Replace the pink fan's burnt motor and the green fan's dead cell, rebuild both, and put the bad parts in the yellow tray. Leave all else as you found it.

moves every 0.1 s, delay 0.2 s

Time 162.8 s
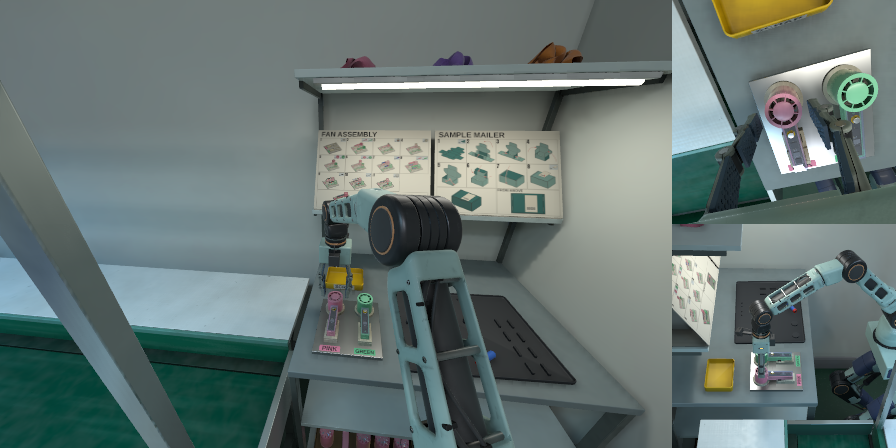C525 R500629396500600499599500489066e523534316

hold
R500500500500501500474
hold
hold
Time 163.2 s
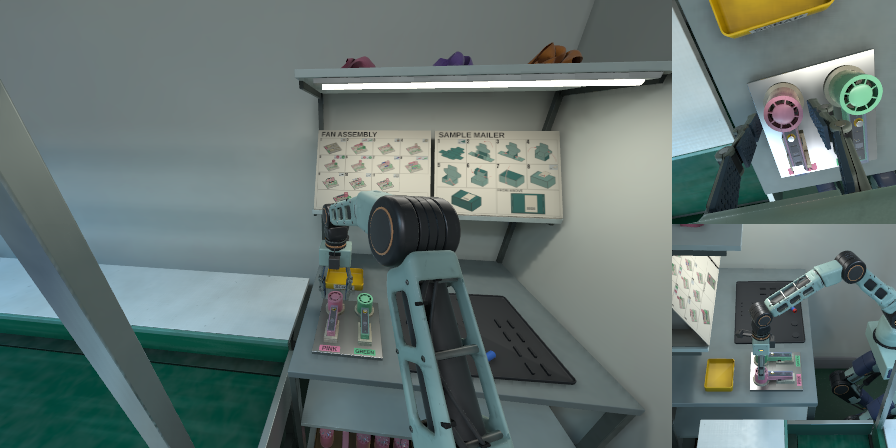C525 R500631396500600500599500489065e523534316

hold
hold
hold
hold
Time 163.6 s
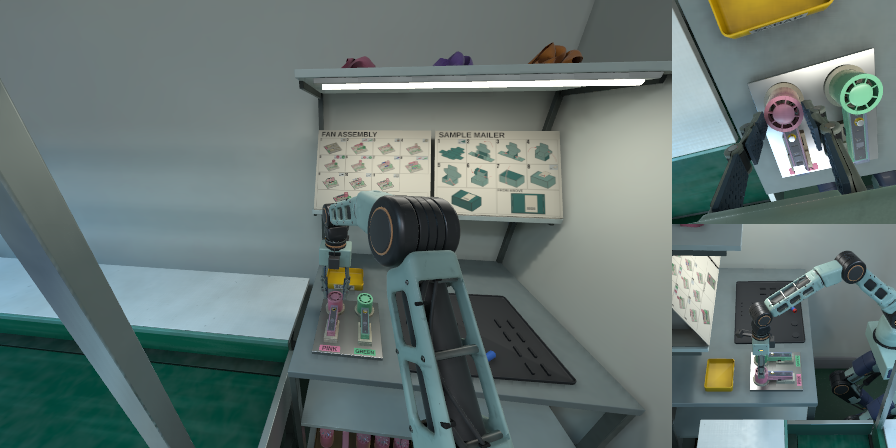C525 R500631396500600500599500488050e523534316

hold
R501499500
R501498500
R501497500
R500496500
R500499500
R499498500
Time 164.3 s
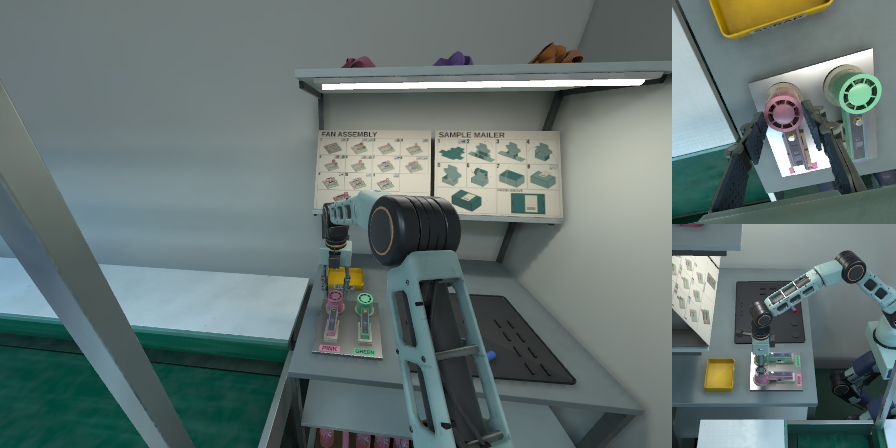C525 R500630396500600500599500489050e523534316

R500497500
R500497500
R500498500
hold
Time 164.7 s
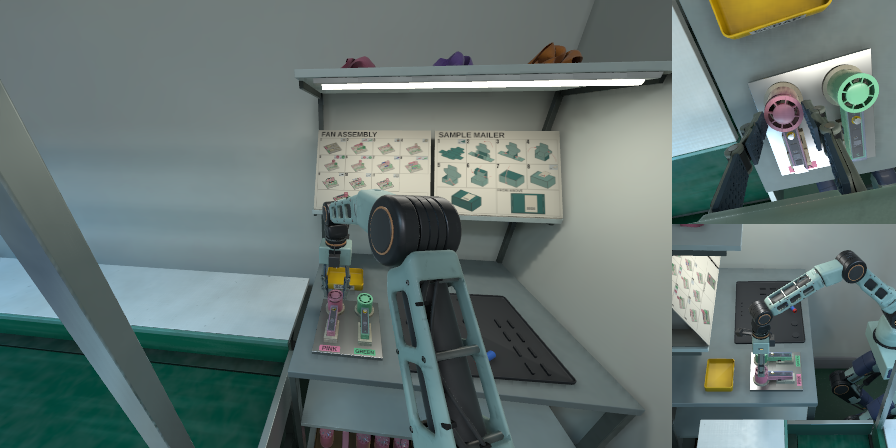C525 R500629396500600500599500488050e523534316

hold
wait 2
R519494499
R539489498
R551491497
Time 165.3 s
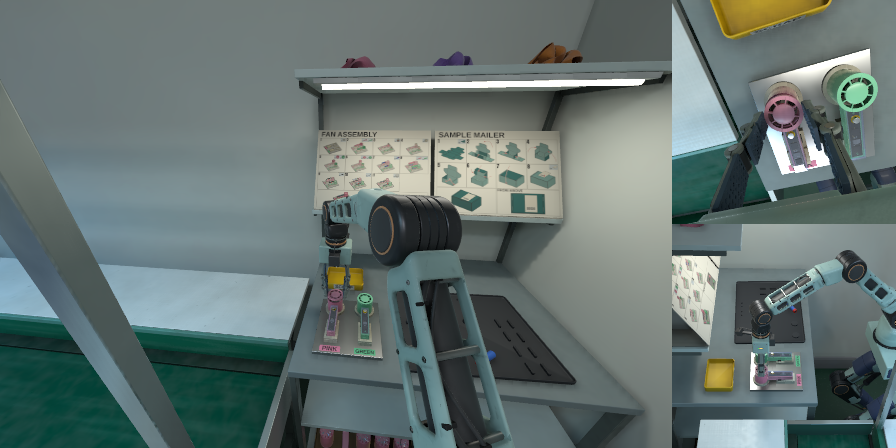C525 R500628396500600500599500488050e523533316

R552497497500500500500
R552500497
R552500497
R551500497
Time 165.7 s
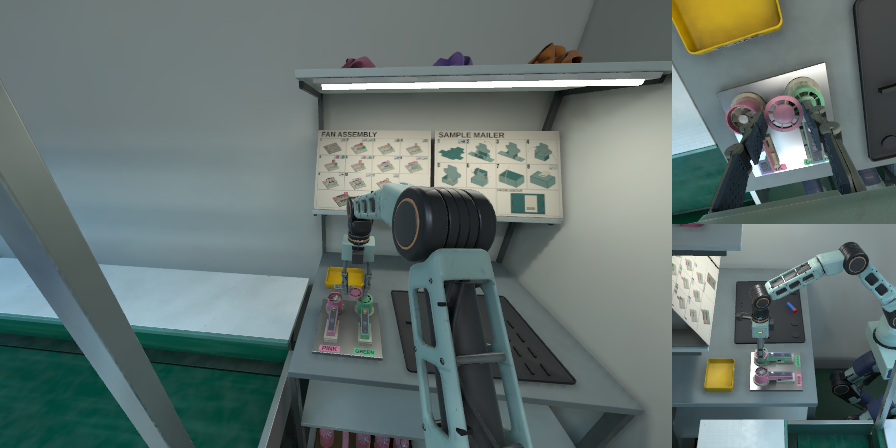C525 R519625395500600500599500489050e531530312

R551500497500500499500
R552500497
R551501497
R550507497
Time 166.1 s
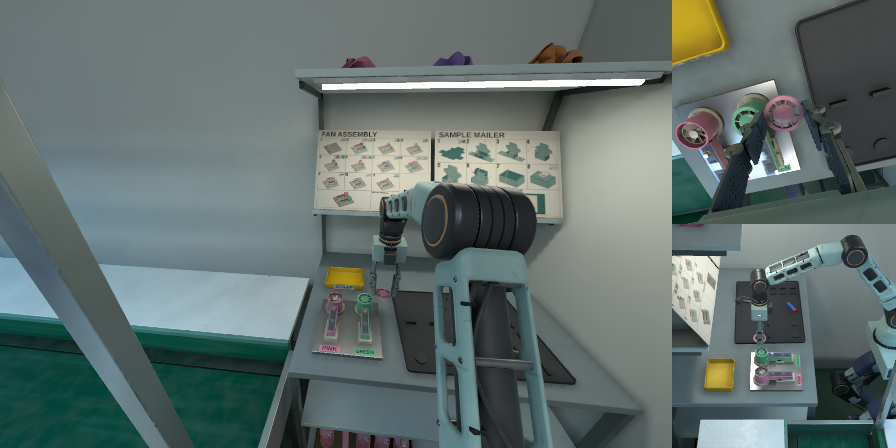C525 R542625394500600500599500489050e540529310

R546515498
R530528499
R513537500
R504535500
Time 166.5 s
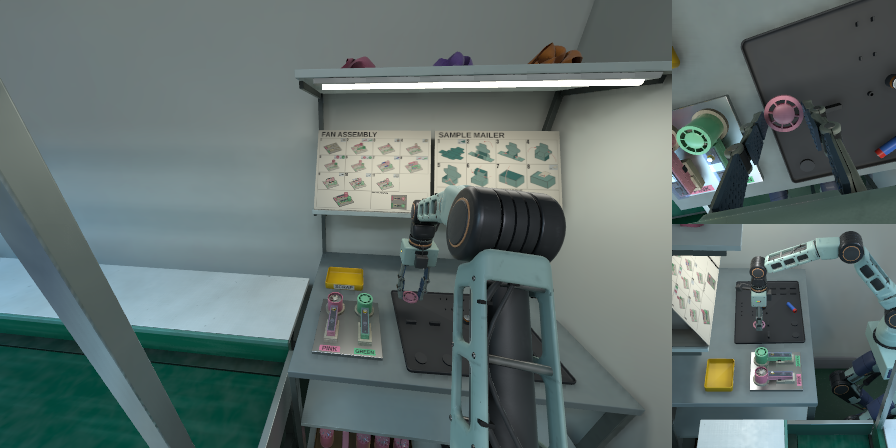C525 R563629392500600499599500489050e548530311

R501527499e506507506
R499517500501500500500
R499510500
hold
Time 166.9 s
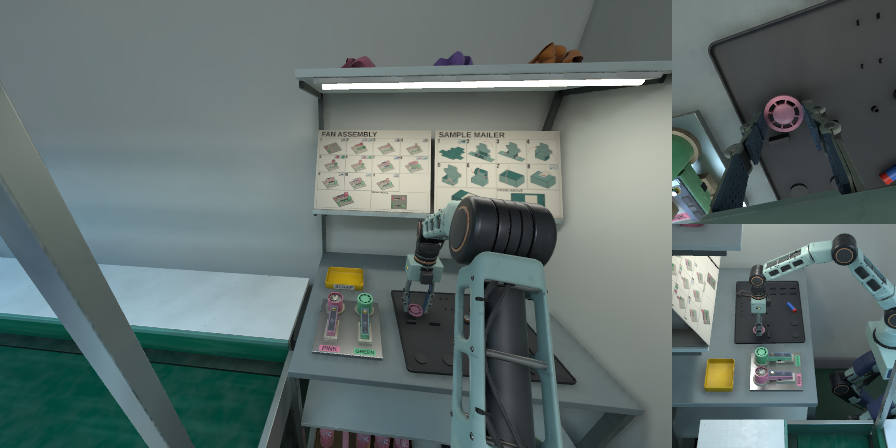C525 R567643392500600499599500489050e551535315

R500502500500500500516
hold
hold
hold
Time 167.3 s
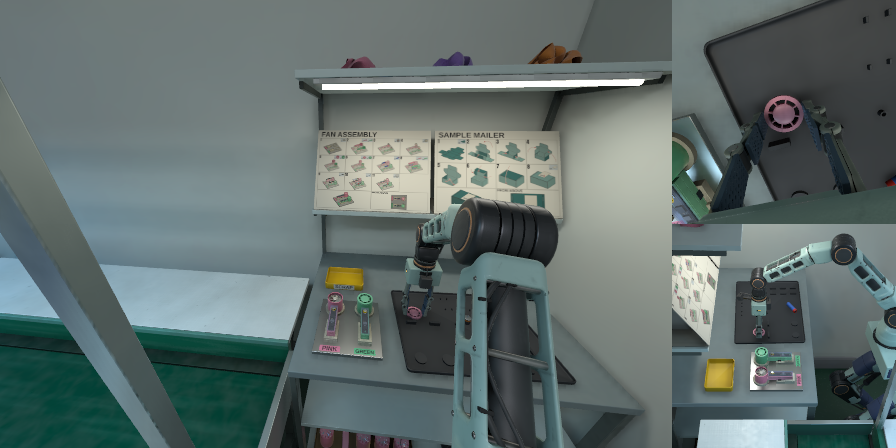C525 R567645392500600500599500489053e552535315

hold
hold
R499476500
R496454500
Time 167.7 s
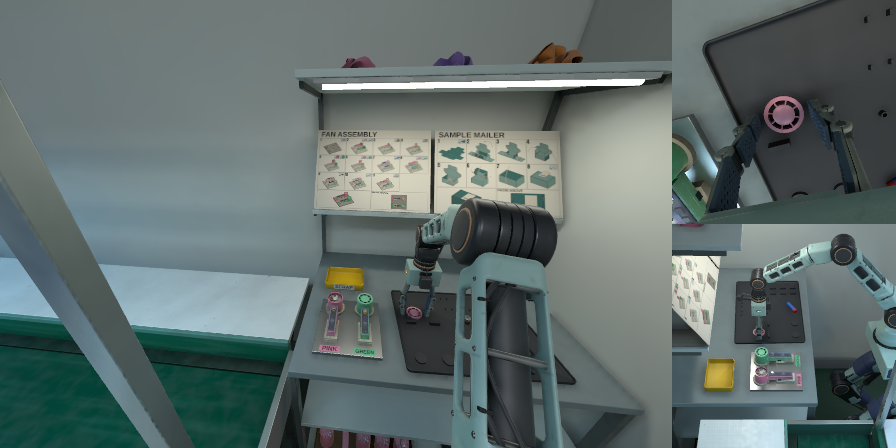C525 R567645392500600500599500489066e552535315

R483452501
R467466502
R454482503
R447493503
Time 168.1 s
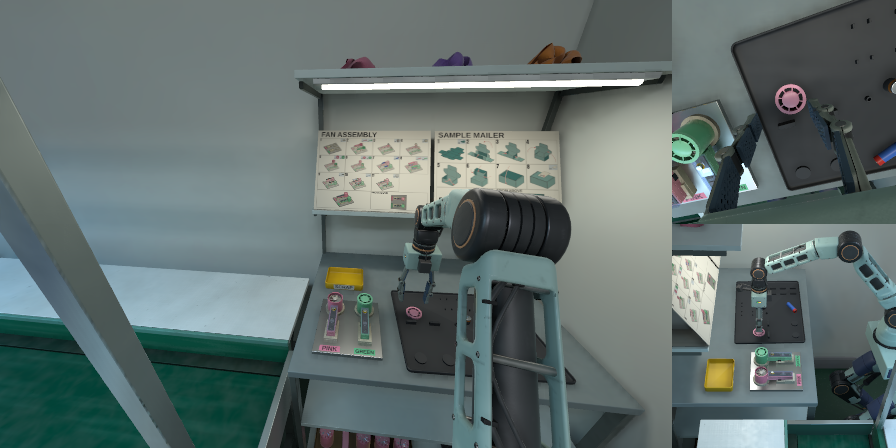C525 R562629392500600501599500489066e549531311

R446500503
R445500503
R445500503
R444501503
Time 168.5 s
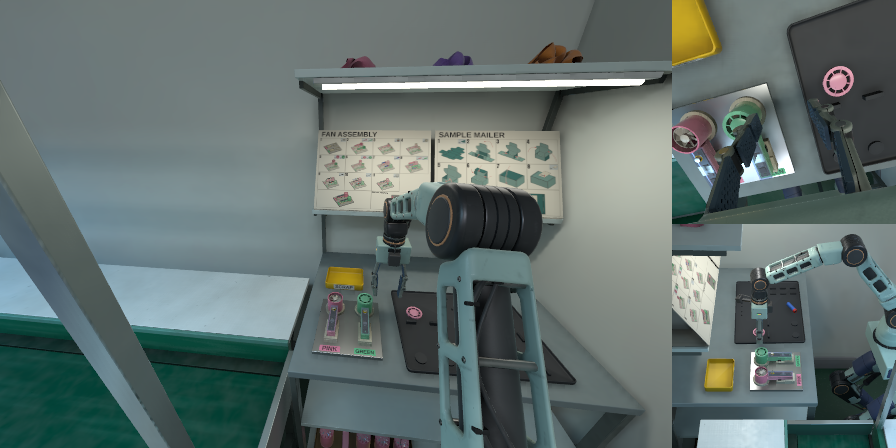C525 R539626394501600500599499489066e540529310

R445501503
R446500503
R451502503
R459505503
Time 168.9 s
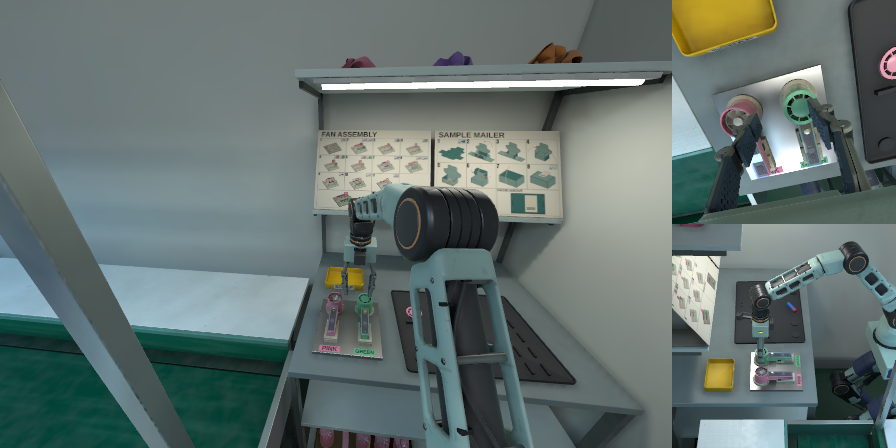C525 R515626395501600500599499489066e531530312

R474508501
R488509501
R496506500
hold
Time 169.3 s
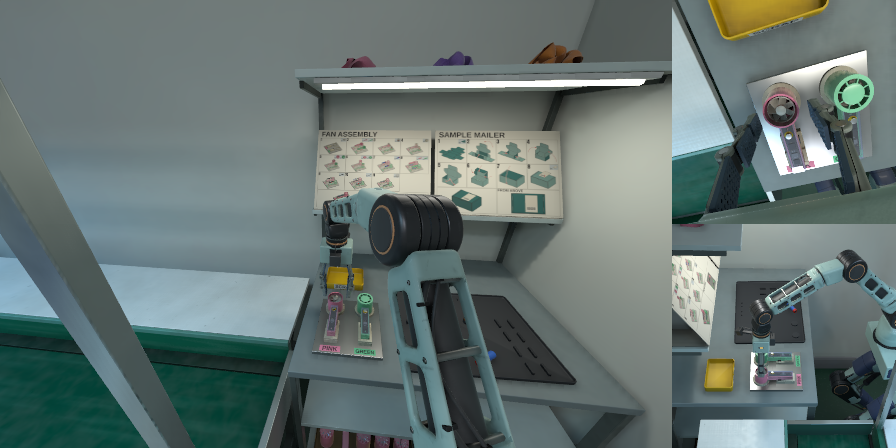C525 R500629396501600500599499489066e524533315

hold
hold
hold
R500506500
R501512500
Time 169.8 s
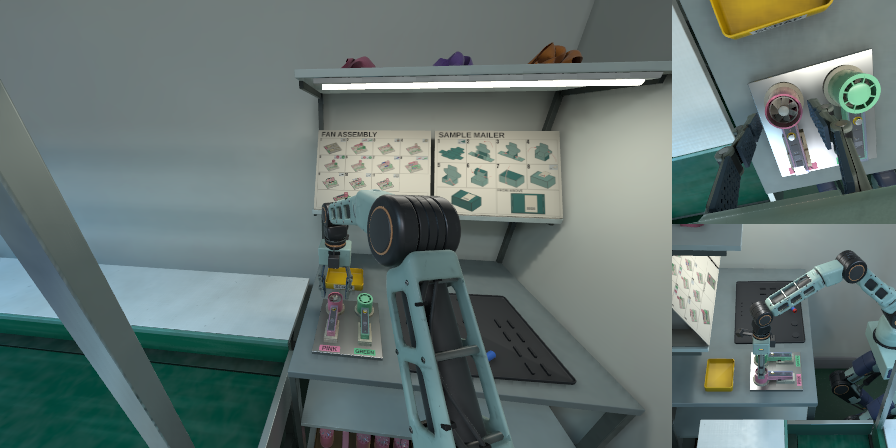C525 R500630396500600500599500489066e523533316

R501512501
R500508501
hold
hold
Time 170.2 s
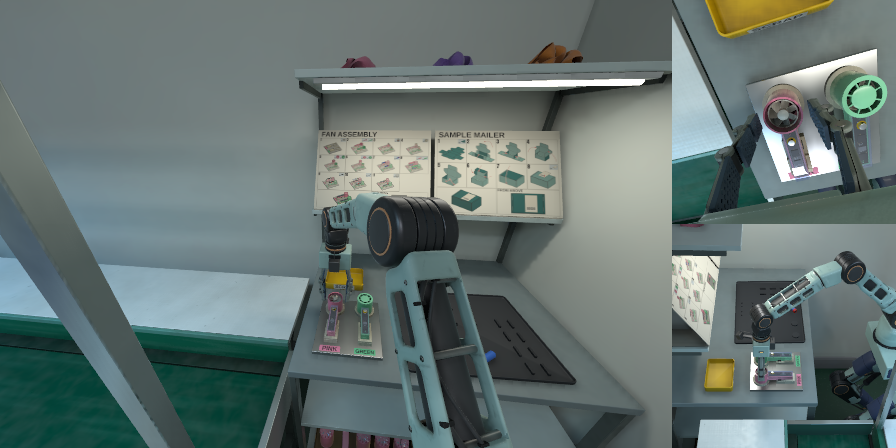C525 R500633396500600500599500489066e523534317

hold
R500500500500500500474
hold
hold
hold
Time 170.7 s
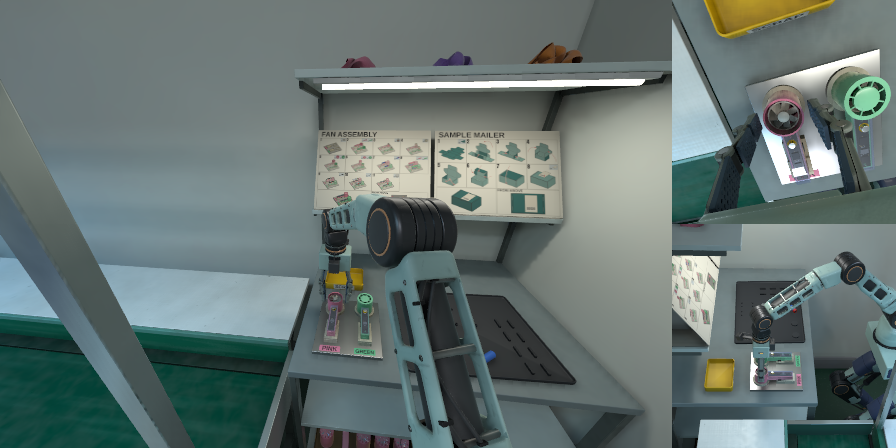C525 R500634396500600500599500489066e523535317

hold
hold
hold
hold
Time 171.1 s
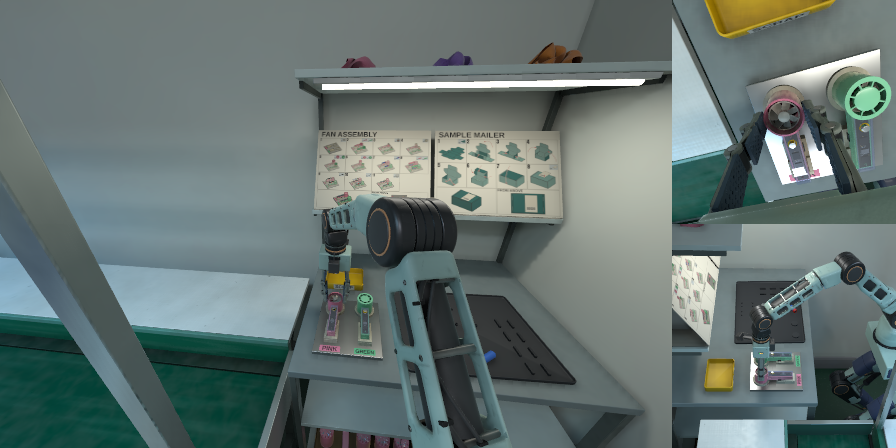C525 R500634397500600500599500489051e523535317

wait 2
R501499500
hold
R501497500
hold
R500497500
R499498500
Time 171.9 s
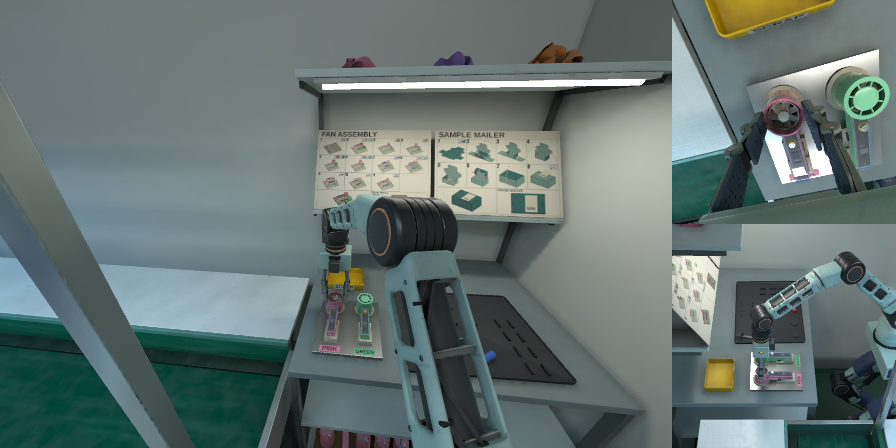C525 R500633397500600500599500489050e523534317

R499497500
R500497500
R500498500
hold
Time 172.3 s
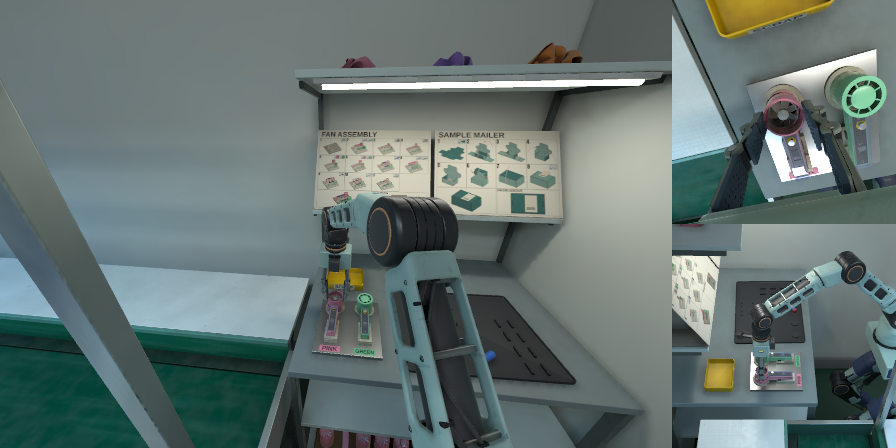C525 R500633396500600500599500489050e523534317

hold
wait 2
R502477502
R507457505
R521459514
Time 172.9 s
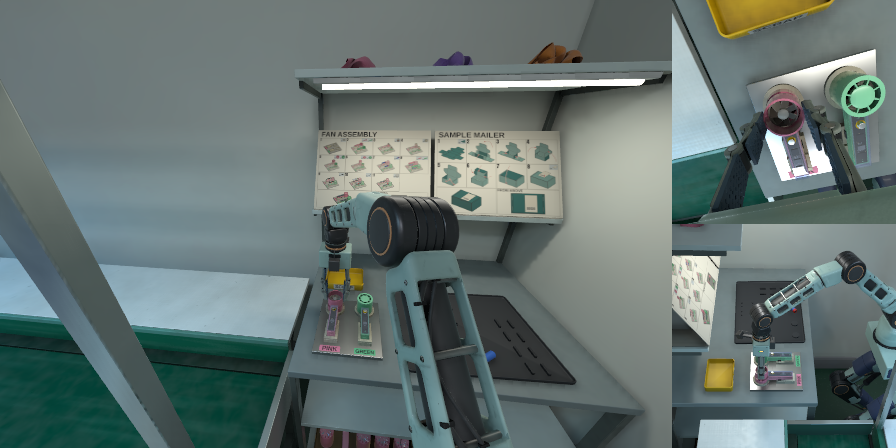C525 R500632396500600500599500489050e523534316

R533478523
R541492529
R543501530
R538517526500500500500
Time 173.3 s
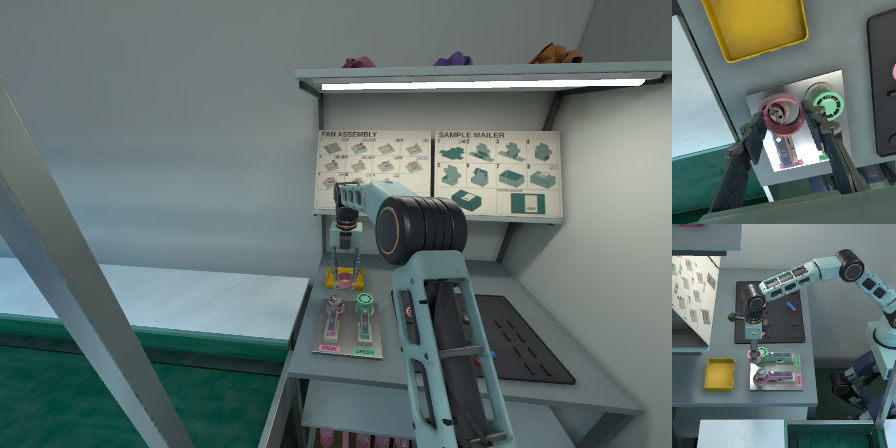C525 R510617404500600500599500489050e526534317

R529533520
R516543511
R505545504
R501540500
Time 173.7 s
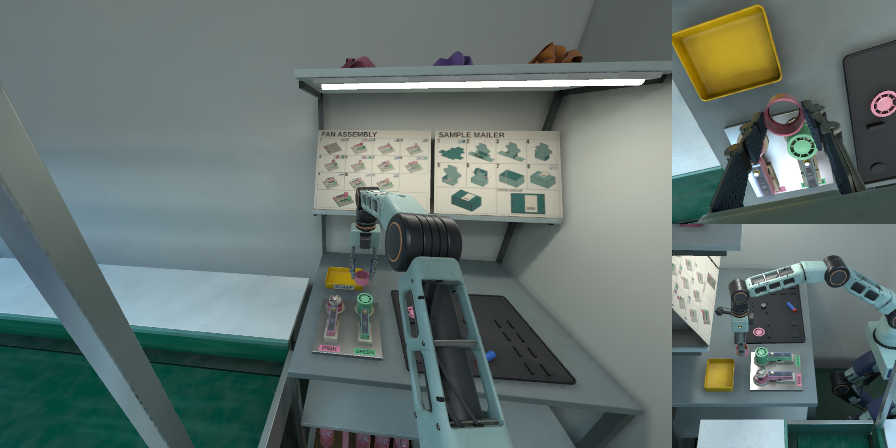C525 R524626414500600499599500489050e532544326

R500529500
R500518499
R499511500
hold
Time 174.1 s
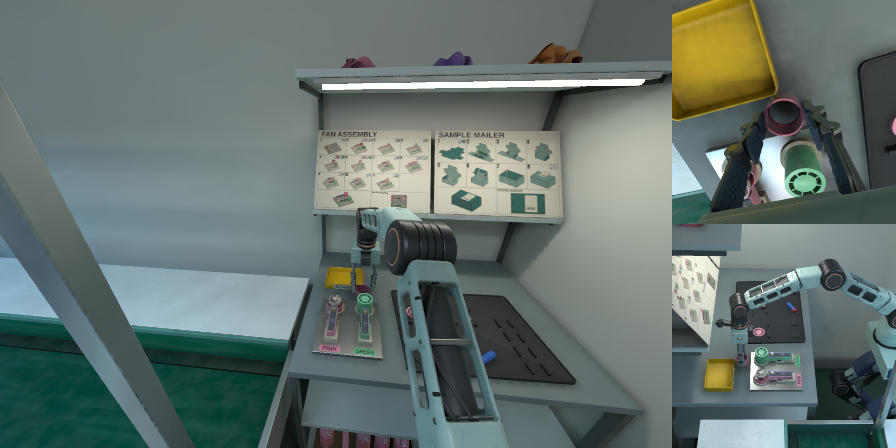C525 R525642414500600500599500489050e532549329

R500502500500500500515
hold
hold
hold
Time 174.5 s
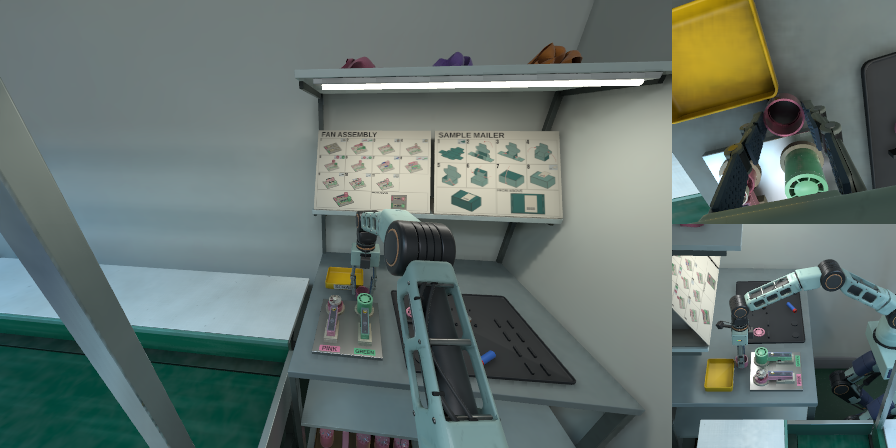C525 R525643414500600500599500489053e532549330

hold
hold
R500480500
R498461499
R491455494
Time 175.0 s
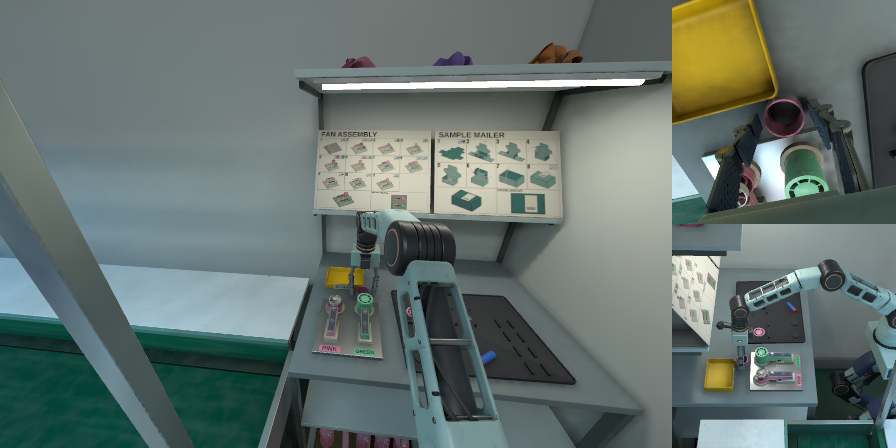C525 R525643414500600500599500489066e532549330

R482464488500500500488
R472477481e493481484
R465491476
R463499474499500500500
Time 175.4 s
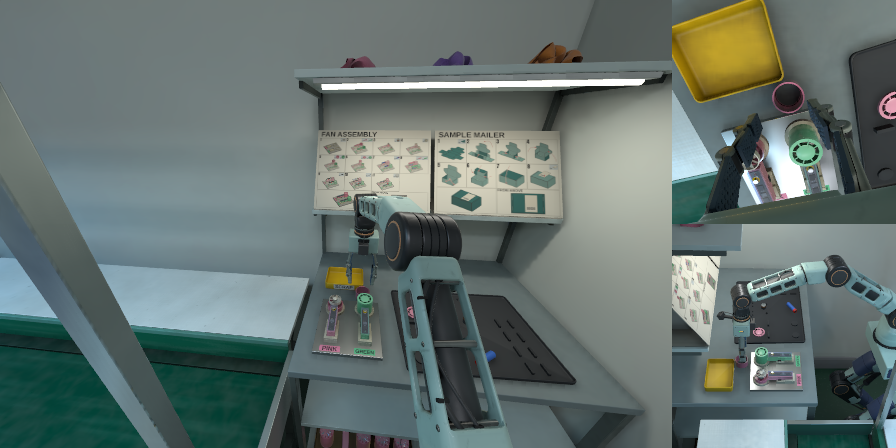C525 R521627411500600501599500489064e531542325

R464502474
R470508479
R478513484
R488514491
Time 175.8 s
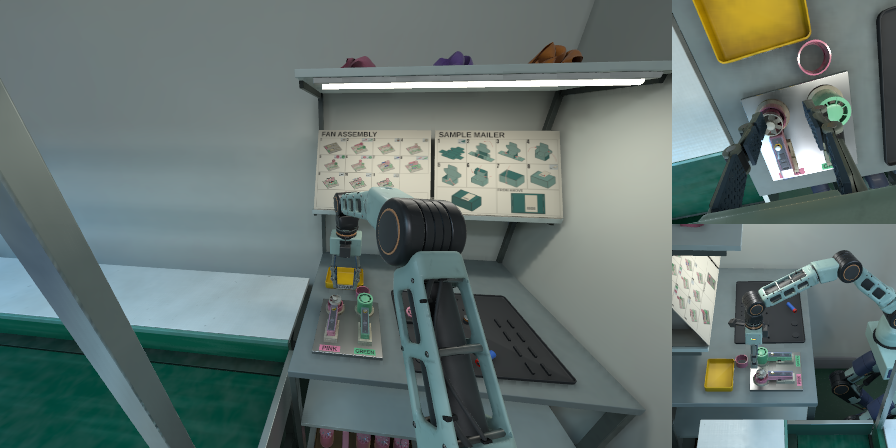C525 R506625401500600500599500489054e526535317

R496510497
R500506500
R500502500
hold
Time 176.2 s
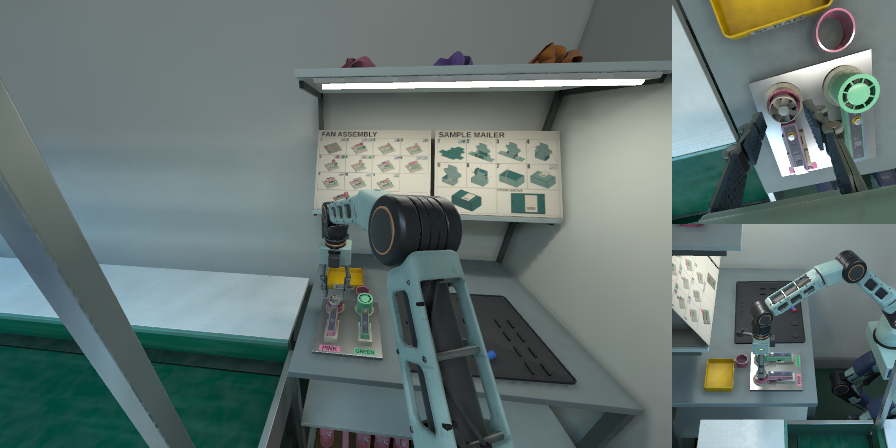C525 R500629396500600500599500489054e523534316

hold
hold
R500505500
R500510500
R500511500
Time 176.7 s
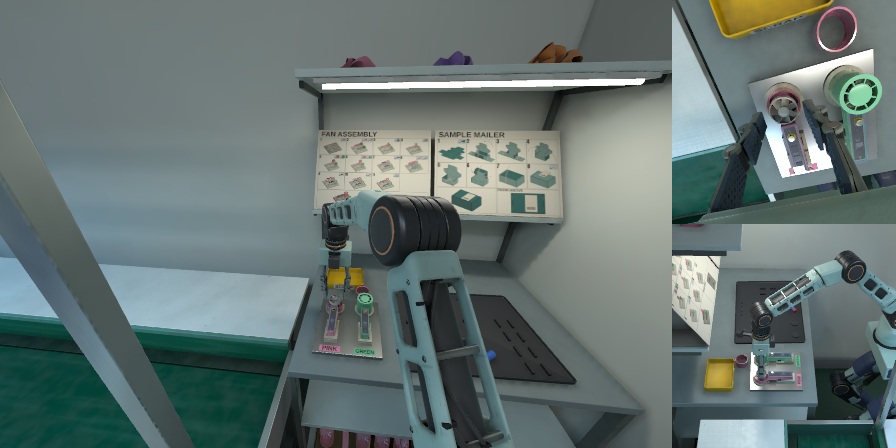C525 R500630396500600500599500489054e524534316

R500507501
hold
R500501500
R500500499500500500475
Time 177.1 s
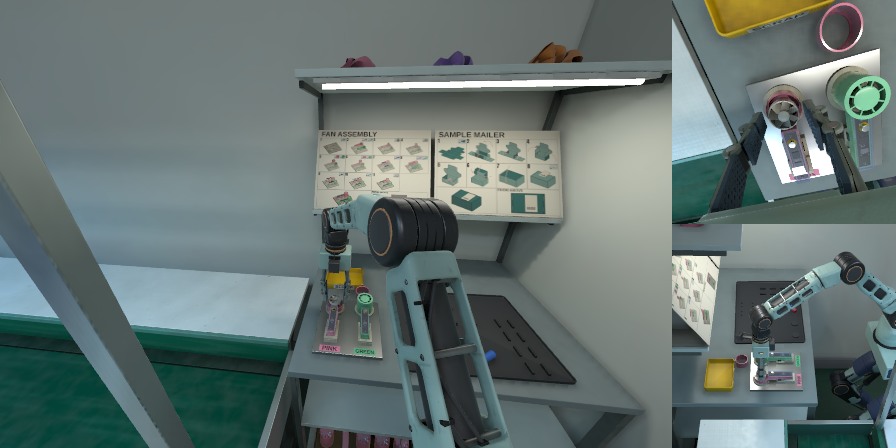C525 R500634396500600500599500489054e523535317

hold
R500500500
hold
hold
